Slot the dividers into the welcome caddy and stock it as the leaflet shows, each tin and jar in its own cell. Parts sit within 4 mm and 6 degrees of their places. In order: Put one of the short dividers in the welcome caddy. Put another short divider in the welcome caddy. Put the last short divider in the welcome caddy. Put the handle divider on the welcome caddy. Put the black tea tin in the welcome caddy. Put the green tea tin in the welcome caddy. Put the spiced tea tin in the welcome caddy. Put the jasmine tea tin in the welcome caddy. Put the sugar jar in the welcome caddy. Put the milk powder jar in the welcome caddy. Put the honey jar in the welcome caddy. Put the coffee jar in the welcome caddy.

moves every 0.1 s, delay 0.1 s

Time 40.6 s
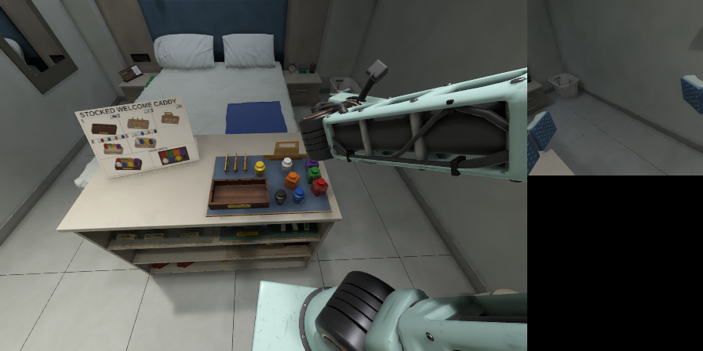C549 R569559363567518573575483436138e552500244

hold
B501497506
B504491521
B508485538
B511481547
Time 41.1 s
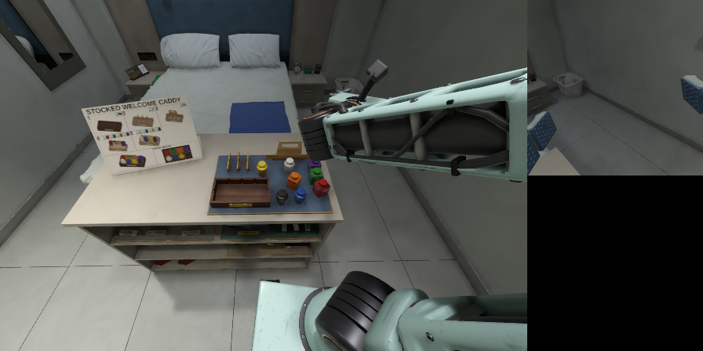C549 R569559363567518572575482436138e551500244

B511482545
B507487531
B502495513
hold
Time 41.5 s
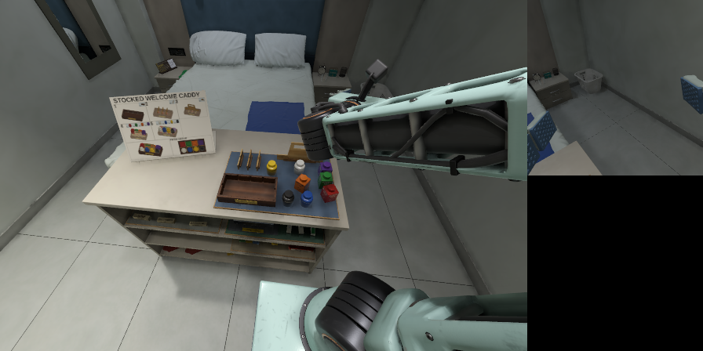C549 R569560363567518572575483436138e551500244

hold
hold
hold
hold
hold
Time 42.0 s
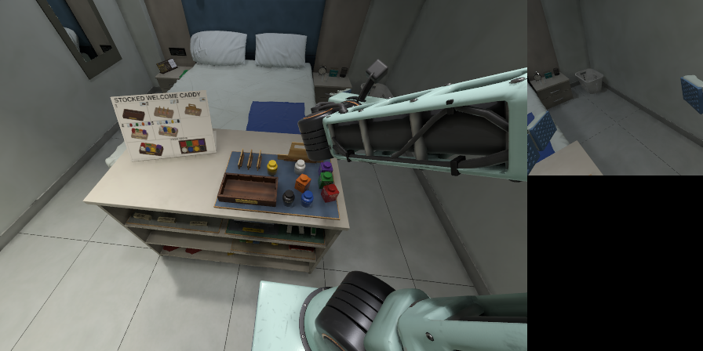C549 R569559363567518573575483436138e552500244

R500500502
R501501505500500501500
R503503509501500503500
R505504513502500504500e496498510
R507505517502501505500e495498514
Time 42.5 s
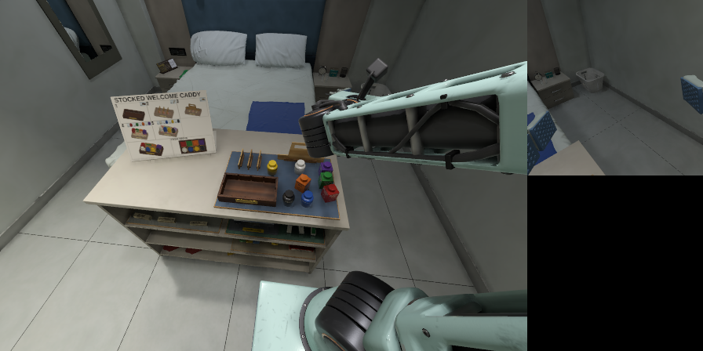C549 R570560365566519573575484436138e550500246

R508504521502501505500e491498516
R510504524503501505500e488498518
R513503526504501506500e486498520
R516500528505501506500e484498520
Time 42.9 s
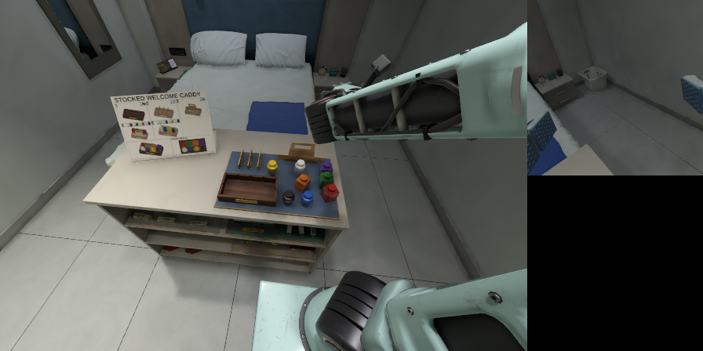C549 R574562374566521572575493434138e546499253

R518497529506500505500e481499521
R515495533506499505500
R501497538504496505500
R478505542500491505500e461505525
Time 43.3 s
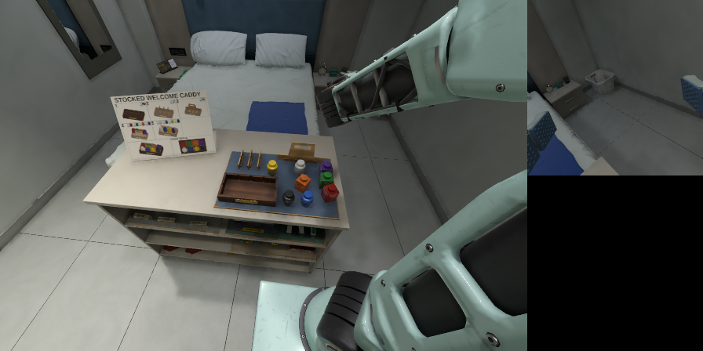C549 R580561387565521573574504433138e537499263

R453517542496487506500e453508524
R434526539493484506500e451511521
R429533533491484506500e452515519
R426537527490484506500e452518516
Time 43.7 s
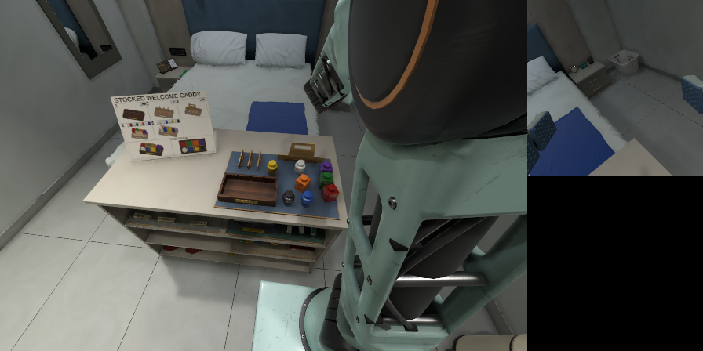C549 R563568406550529582584508446138e517502274

R422540521488484505500e451522513
R426541513487486504500e454524509
R428541507487487504500e456526506
R432540501487488503500e460526503
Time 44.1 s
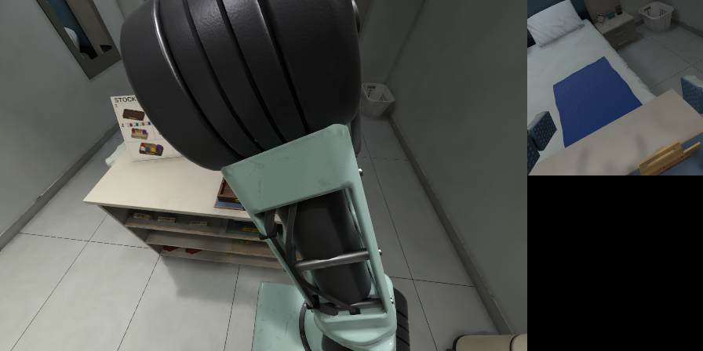C549 R531584415529546584593508464138e495512280

R437541495486489503500e463527501
R445539490487491502500
R451535488488492501500
R456533486488493500500e474525497
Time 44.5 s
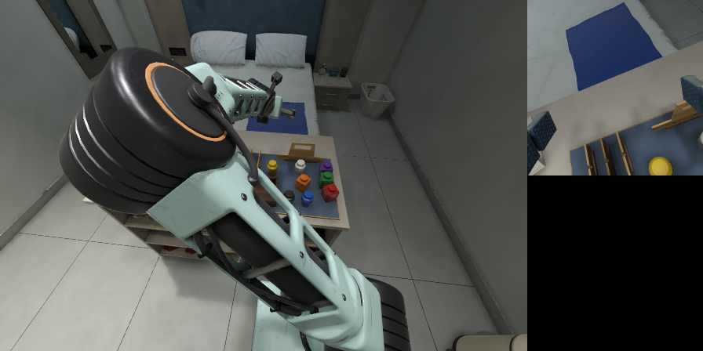C549 R504602413514563576597506478138e477525280

R463530485489495500500e476525496
R468527485491496500500e481521496
R475522486492496499500e485517496
R481518488493497499500e489514497
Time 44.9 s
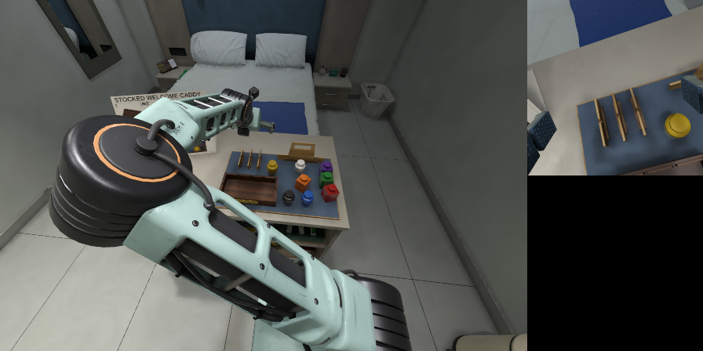C549 R487615407508574566599502485138e467535278

R487513492495498499500e493510498
R492507495e496506499
Re498502499
R500501499
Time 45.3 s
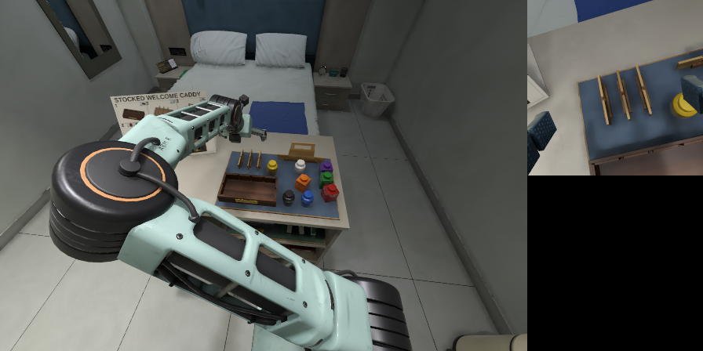C549 R480621403508579561599500488138e463540277

hold
R500500500
R500499500499500500460
R497502504499500500460
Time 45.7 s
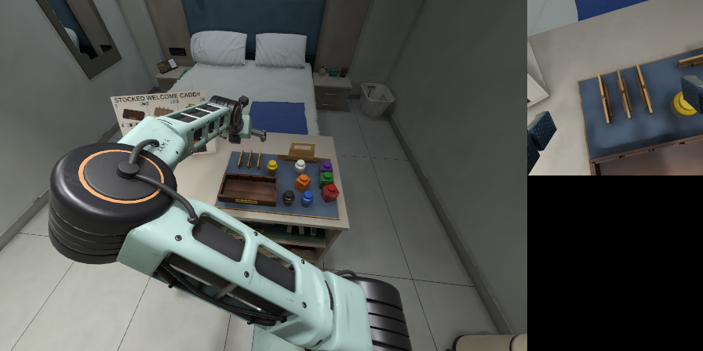C549 R480621403507579561599500488138e463540277

R494507510500500500460
R489513517500500500460
R485516523500500500460
R482522526500499501460
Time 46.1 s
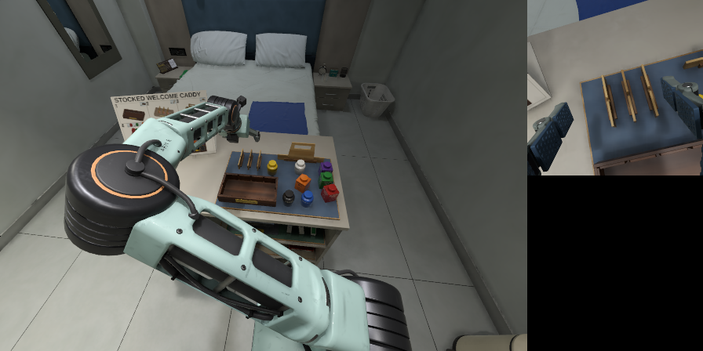C549 R477624407508579560599500488098e461545281

R482526527500499501473
R487528521
R492527512
R495522505
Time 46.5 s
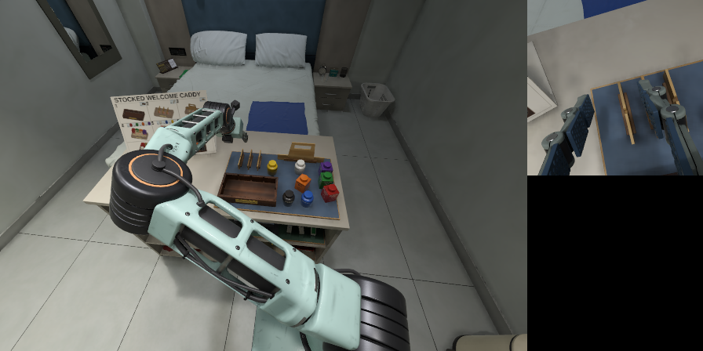C549 R471635418507580560599500488056e460556291

R499516502
R499509500
hold
hold
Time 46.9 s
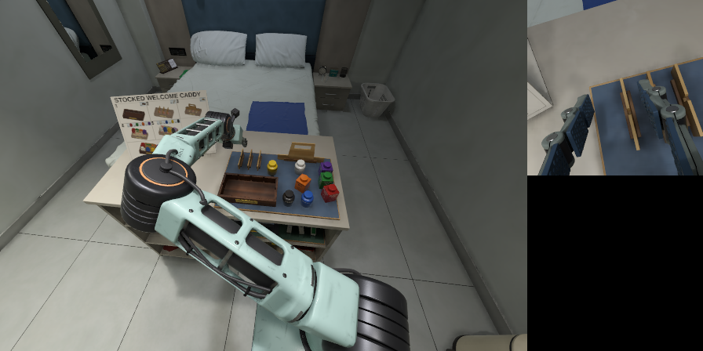C549 R469642419507580560599500489056e459560294

R502507498500500500468
R505516497500500501500
R505521496499500501500
R504521497
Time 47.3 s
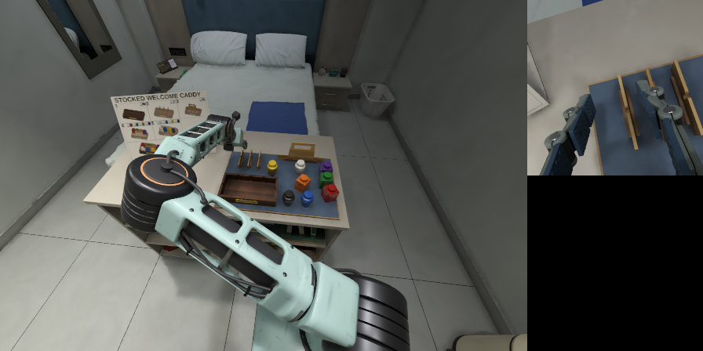C549 R470646419506580560599501489047e460560294

R503522498
R503523498
R501521499
R500520499
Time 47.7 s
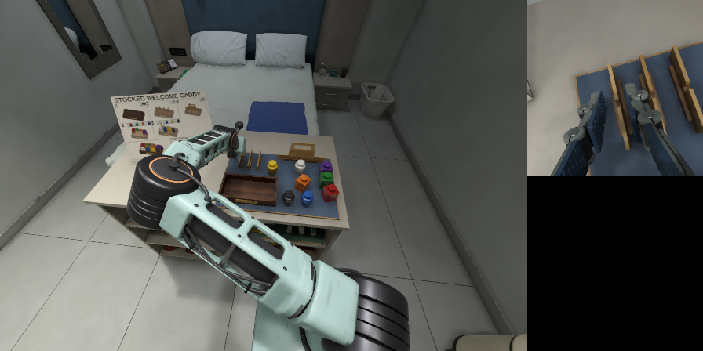C549 R472655418506580560599501489024e460563296

R500515500
R500511500
R500505500
R500502500
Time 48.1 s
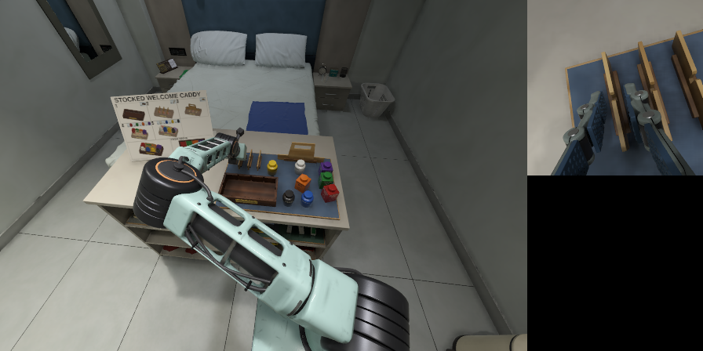C549 R472662418506580560599501489024e460566298

hold
R499500500500500501476
hold
hold
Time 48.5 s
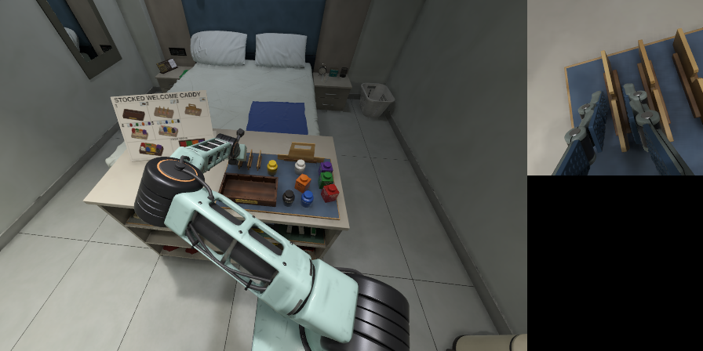C549 R472663418505580560599502489017e460566299

hold
hold
hold
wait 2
R500491500
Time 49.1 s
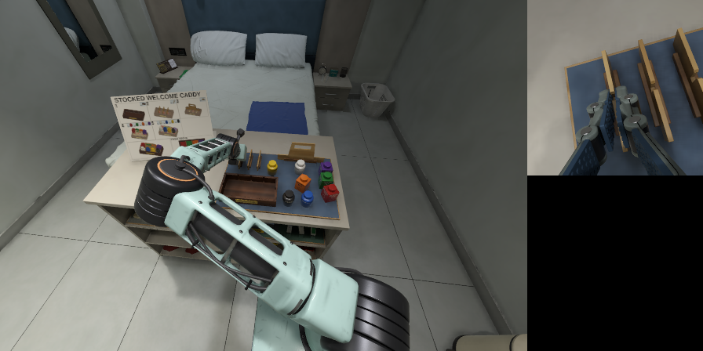C549 R472663418505580560599502489004e460565299

R500481499
R500470492
R501466484500500499500
R500472470
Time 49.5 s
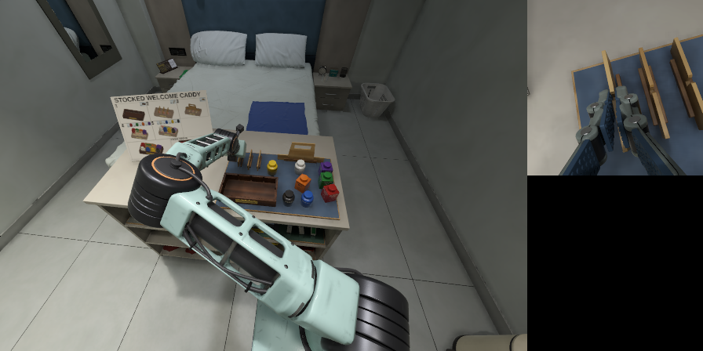C549 R472656416505580560599502489004e460561296

R500483459e494477463
R499492453e494480459
R499496451
R500497451499500499500
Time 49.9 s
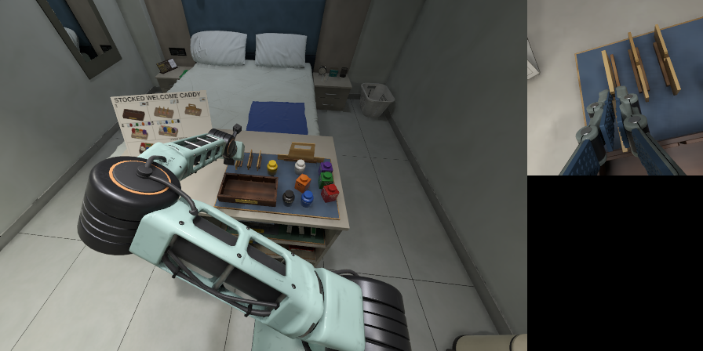C549 R471647400505580560599502489004e459549281

R500498452
R500499457
R500501465
R500506478
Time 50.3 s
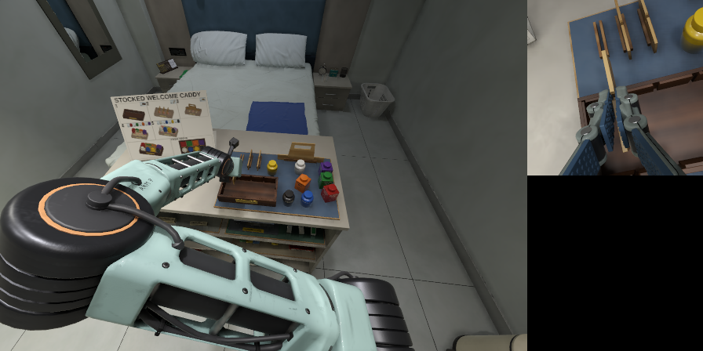C549 R471645379505580560599502490004e460540265

R500510490
R501509498
R501503500
hold
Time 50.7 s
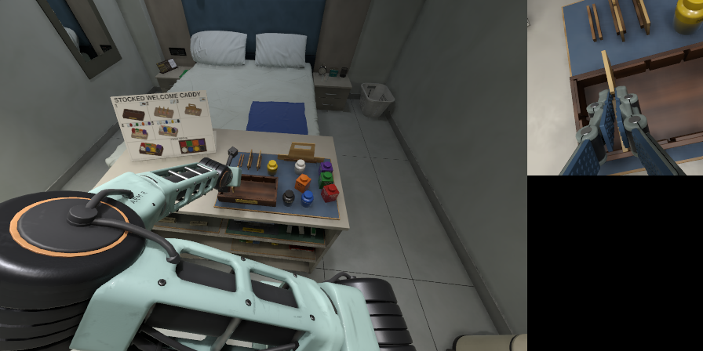C549 R471648373506580560599501489004e461539262

hold
hold
R499502499
R498504498500500499500
R497505498
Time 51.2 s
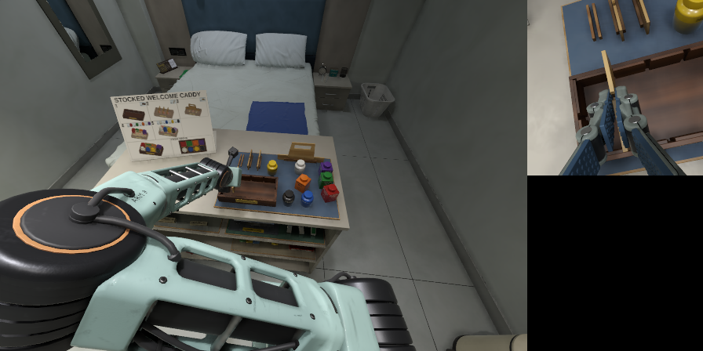C549 R471649373505580559599501489004e461539262

R497505499501501499500
R499505499
R499505499
R500505500
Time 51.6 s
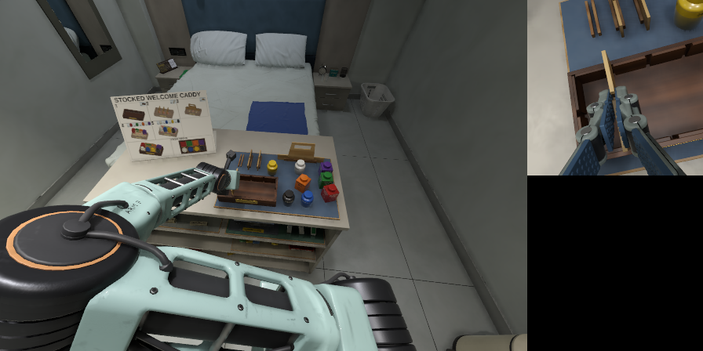C549 R470651372507580560599500488004e459542260

R500505501
R500506500
R500506499
R500505500
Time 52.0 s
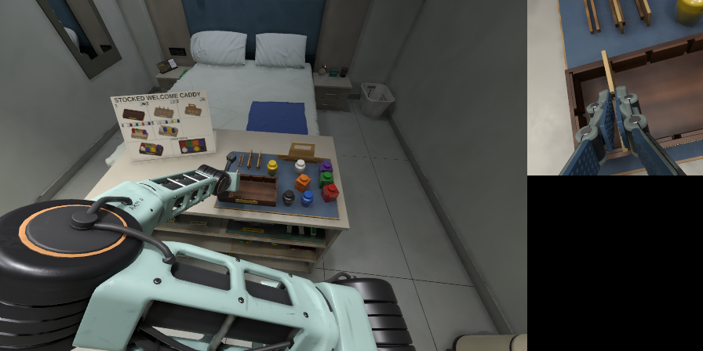C549 R470653372507580560599500488004e459542262

R500505500
R500505500499500500500
R500505500
R500506500
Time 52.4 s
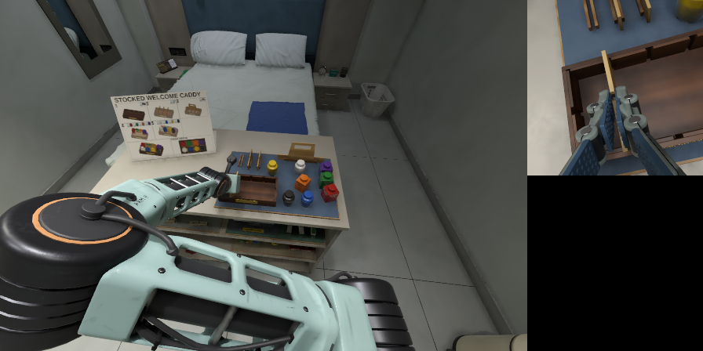C549 R470656372507580560599500488004e459542264

R500506500e498504502
R500506500e498504501
R500505499e499502502
R501505500
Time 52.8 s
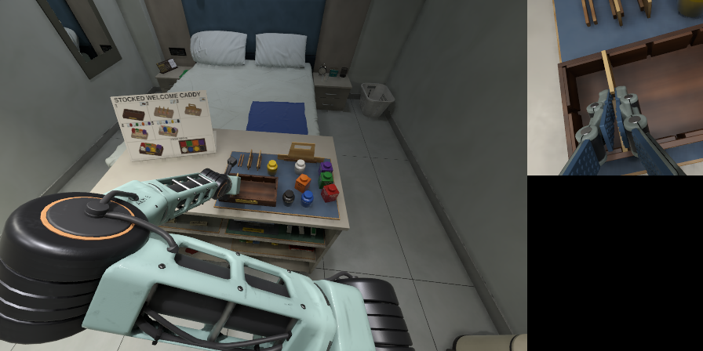C549 R470658372507580559599500488004e458544265

R501506500
R500506500
R500505500
R500503500
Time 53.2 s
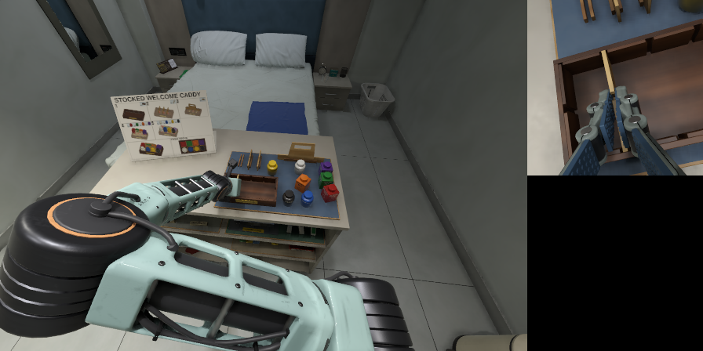C549 R470661372507580559599500488004e457546266

hold
hold
R499501499500500500514
hold
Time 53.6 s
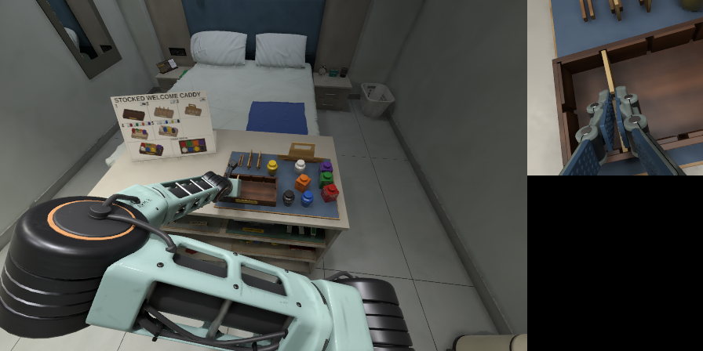C549 R470661372507580560599500489004e457546266

R500501500
hold
hold
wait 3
R500491500e502495496
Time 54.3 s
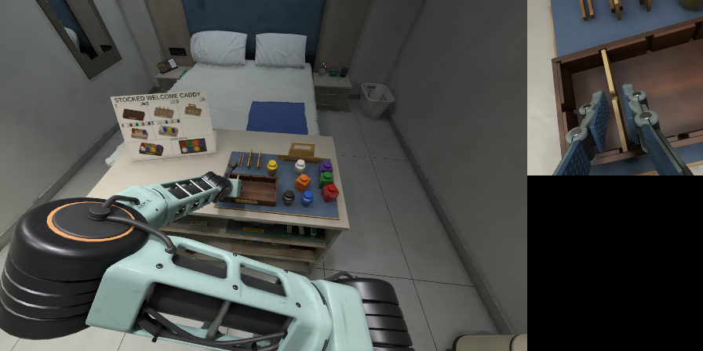C549 R470661372507580560599500489020e456547266

R500483502500500500510e503493492
R503476510e503493496
R506476520
R510483533
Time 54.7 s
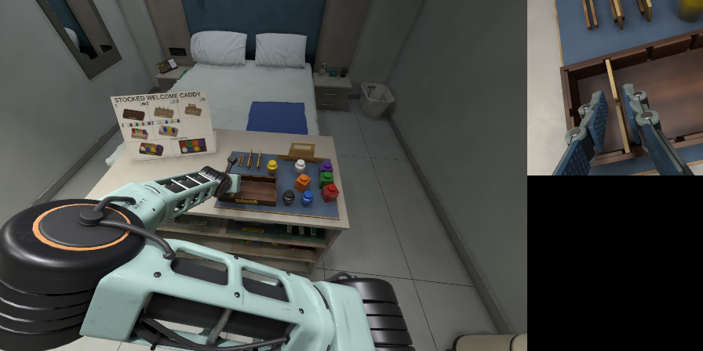C549 R470655374507580560599500489026e457544264

R513492544500500501500
R514497548499500501500
R514497547
R513496547
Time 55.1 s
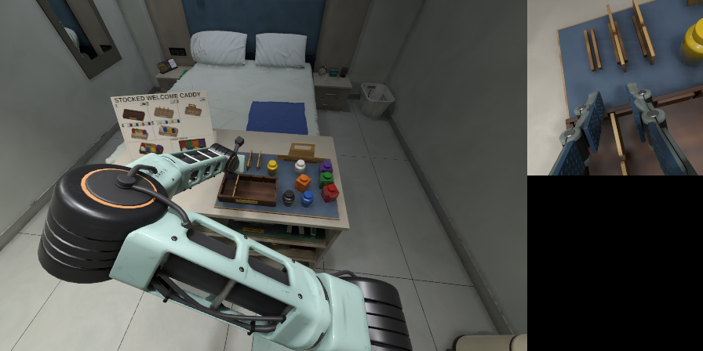C549 R475650391507581558599500488030e459546277

R513496545500500501500
R512497541
R509500533500499501500e508512526
R505505520
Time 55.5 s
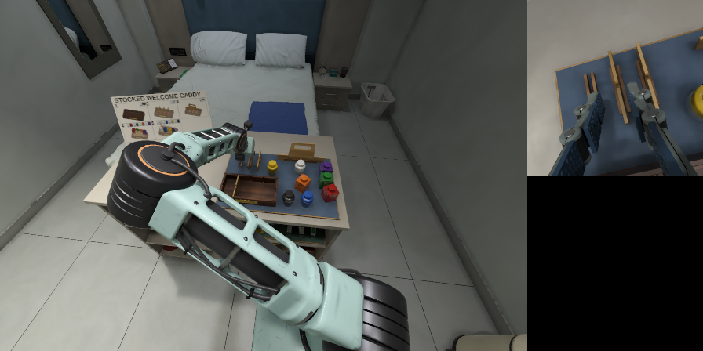C549 R482649411507581558599500488030e462552293

R502509508
R500506502
hold
hold
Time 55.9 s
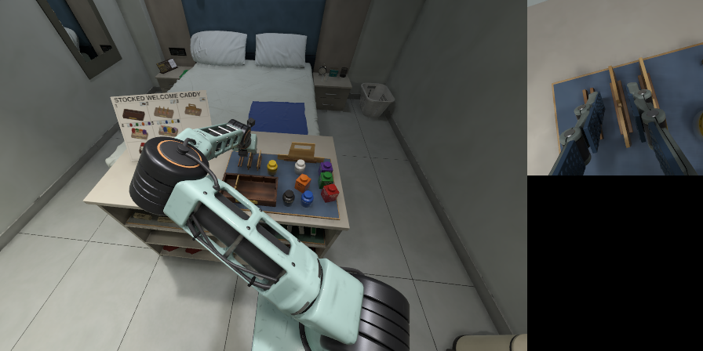C549 R483651416506581558599501489030e464555299

R500500500
R500502500500500500494
R499509500
R499516500
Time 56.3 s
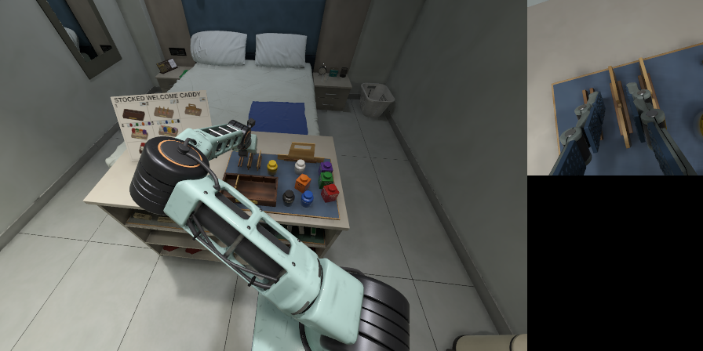C549 R483652416506581558599501489025e464555299

R499521500
R499521500
R499517500
R500512500
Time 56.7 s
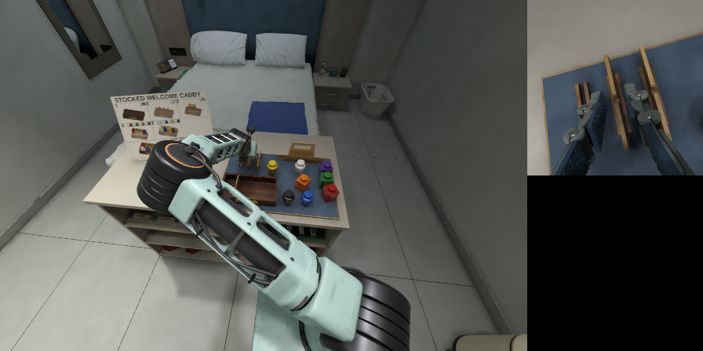C549 R483661416506581558599501489024e464559301

R500506500500500500500
hold
R500500500
R500500500500500500476
hold
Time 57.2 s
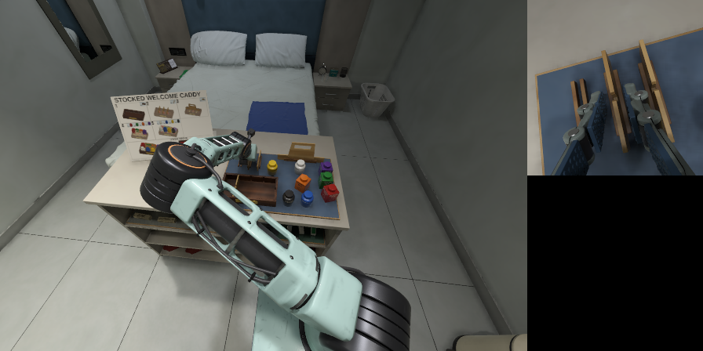C549 R483663416506581558599501489024e464561302

hold
hold
hold
hold
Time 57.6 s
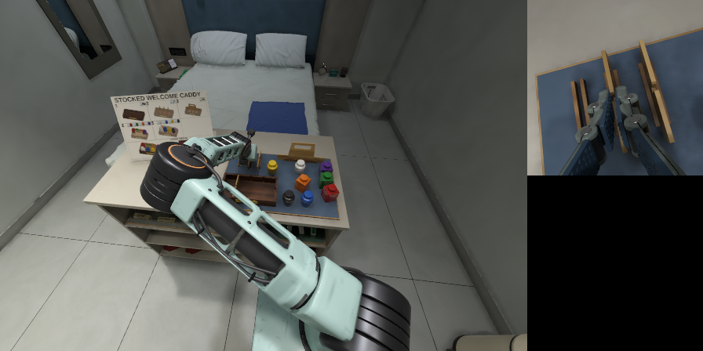C549 R483663416506581558599501489005e464561302

hold
hold
R500491500
R500481498
R500470492
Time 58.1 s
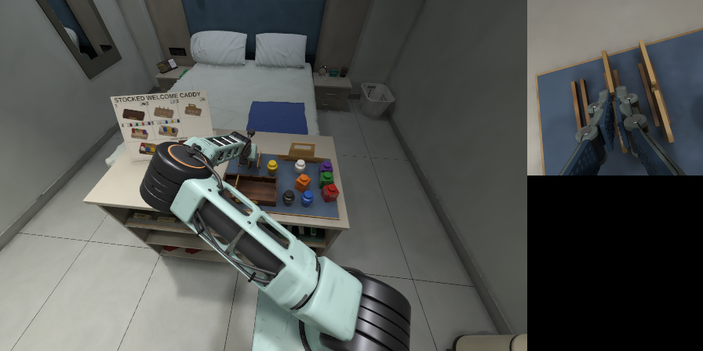C549 R483662416506581558599501489004e464560302

R500466483
R500472469
R502485457500500499500e496475465
R502493452e497476463
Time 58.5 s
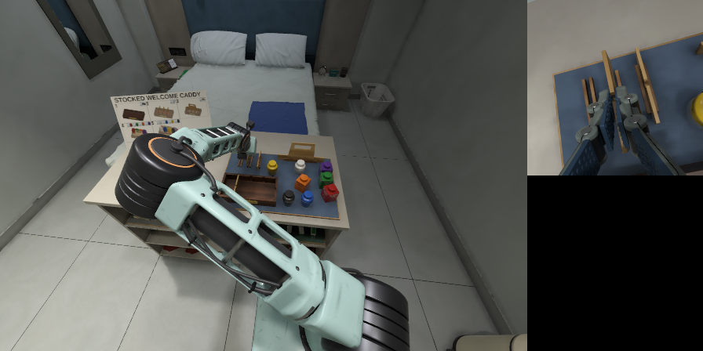C549 R483649409505581558599501489004e464549293

R502497451e501476465
R502499450e504476466
R502500450e506477467
R502500456499500499500e506482471
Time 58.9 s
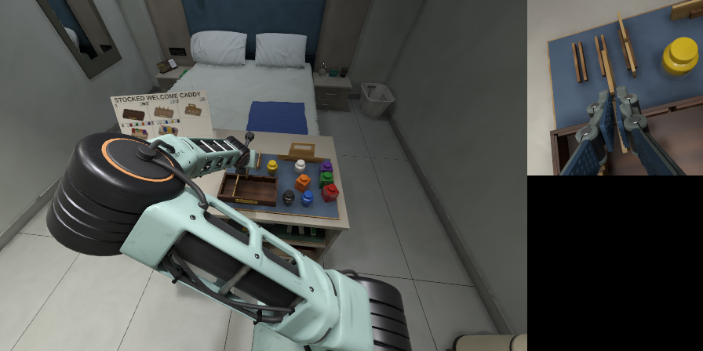C549 R483646387506581559599501489004e465537277

R502503464e505488476
R501508477e499498486
R501511490e495506496
R501509497e496505501
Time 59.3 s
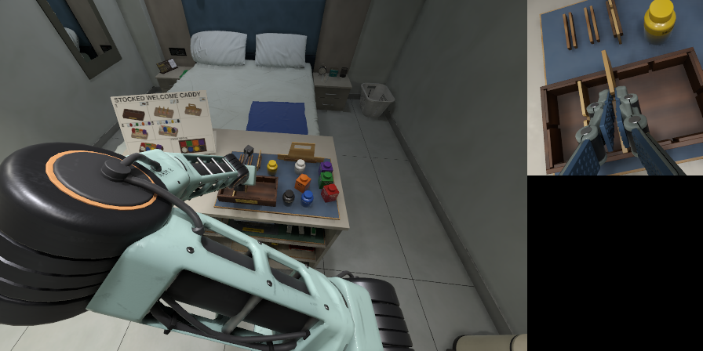C549 R483647372506581558599500489004e466532267

Re499501501
hold
hold
hold
R500502500
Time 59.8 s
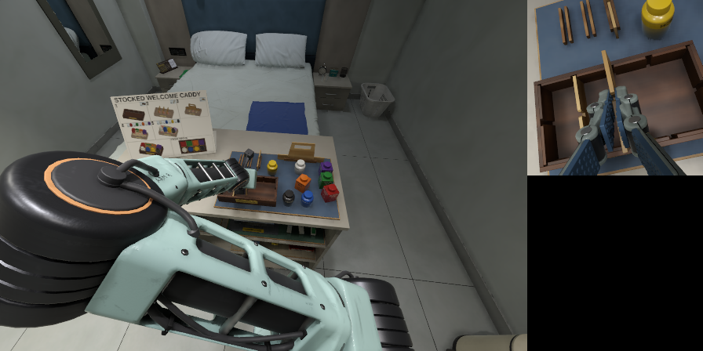C549 R484649371506581558599500489004e465533267

R500505500
R499506500
R499505500
R500505500500501500500
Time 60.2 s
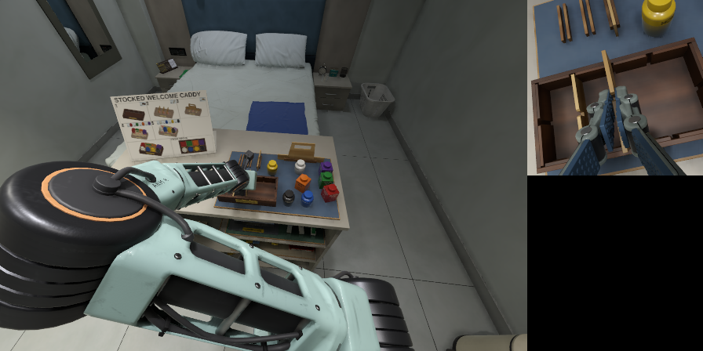C549 R484651371506581558599500489004e463536267

R500505500
R500506500
R500506500
R500505500
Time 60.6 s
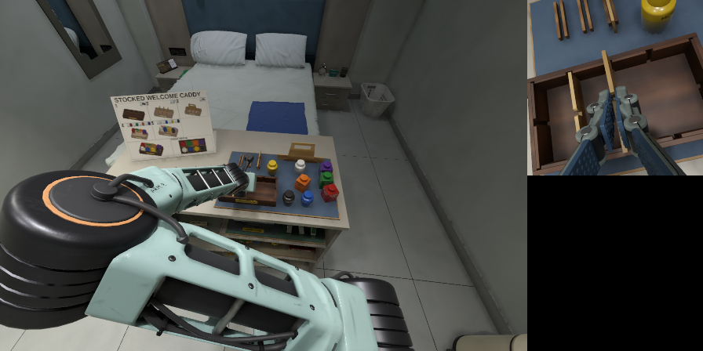C549 R484654371507581558599500488004e461538267

R500505500
R500505500
R500506500
R500506500
